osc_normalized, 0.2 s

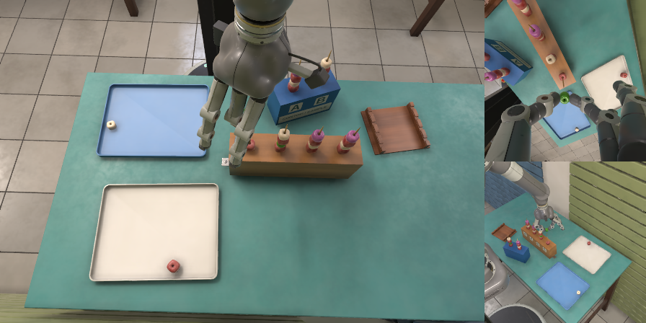R 519 154 1059, 5 -2 -100, 93 -37 5, 14, tips 0 -21 175, 30 95 176, 0 17 177, -30 95 176. Base. Camera 797 184 1512, -36 -5 -93, -17 98 1

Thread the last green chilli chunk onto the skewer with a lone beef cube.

[0.009, 0.022, -0.106, 0.000, 0.000, 0.000, 1.00, 0.000, 0.000, 0.000, 0.000, 0.000, 0.000, 0.000, 0.000, 0.000, 0.000, 0.000, 0.000, 0.000, 0.000, 0.000]
